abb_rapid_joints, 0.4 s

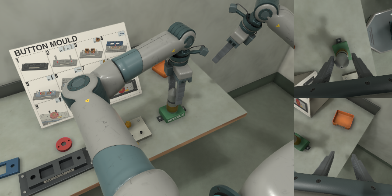R joints 53 48 -33 112 -114 99 17, 646 -308 177, 38 19 -91, 45 -89 0, 57. L joints 80 8 -80 91 -100 99 164, 577 -61 115, 0 0 -100, -99 13 0, 58. Torso joints 684. Base. Camera 52 300 761, 63 -29 -72, -43 -90 -1
T_ROB_R: MoveAbsJ [52.9,48.2,-33.4,112.1,-113.6,98.7,17.3], vmax, fine, tool0;
T_ROB_R: g_MoveTo 57.0;
T_ROB_L: MoveAbsJ [79.9,8.0,-79.8,91.4,-99.8,98.5,164.3], vmax, fine, tool0;
T_ROB_L: g_MoveTo 58.1;
Set_torso [683.9];
Set_base [0.0,0.0,0.0];

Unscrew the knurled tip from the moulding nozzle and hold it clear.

T_ROB_L: MoveAbsJ [79.5,8.3,-79.8,91.7,-100.2,98.0,164.7], vmax, fine, tool0;
